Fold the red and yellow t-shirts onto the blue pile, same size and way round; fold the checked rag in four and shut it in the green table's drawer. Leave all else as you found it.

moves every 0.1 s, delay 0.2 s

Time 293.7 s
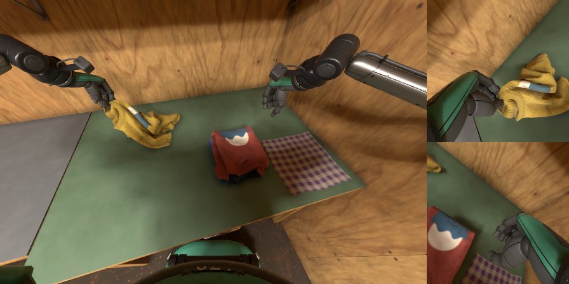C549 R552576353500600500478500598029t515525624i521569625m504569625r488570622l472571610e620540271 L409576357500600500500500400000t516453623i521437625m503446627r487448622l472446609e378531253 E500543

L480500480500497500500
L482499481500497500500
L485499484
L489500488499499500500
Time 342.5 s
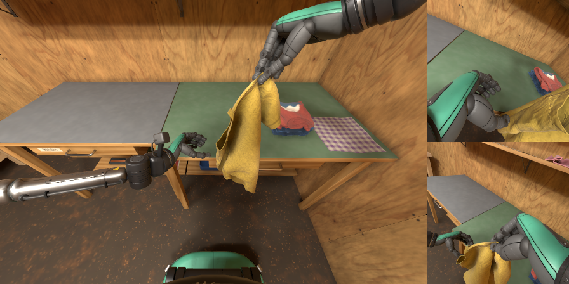C546 R529532329459591498462485591000t517541624i521553627m503547625r488547622l472549609e622532267 L495594335584548523526500404052t515487624i521420625m504419625r487419622l473417609e386554265 E500540

L502499483500492499500
L504499480501491499500t500495500i500505500m500505500r500505500l500504500
L506499479501490498500t500497500i500501500m500501500l500503500
L507499481501489498500t501490498i500505499m500503499
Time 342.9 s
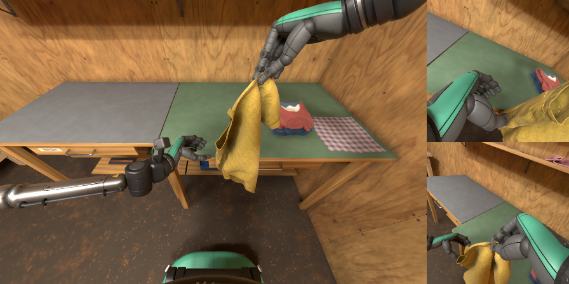C546 R529532329459591498462485591000t517541624i521553627m503547625r488547622l472549609e622532267 L495594331583547529532500405045t515483624i521424625m504423625r487423622l473420609e386556264 E500540

L509499485501488498500t500499500i500501500m500501500e514518511
L510500490501489498500t500495500i500503500m500503500
L512502495500492499500t500504501i500498501m500500501
L513504499500495499500m500499500e517520507
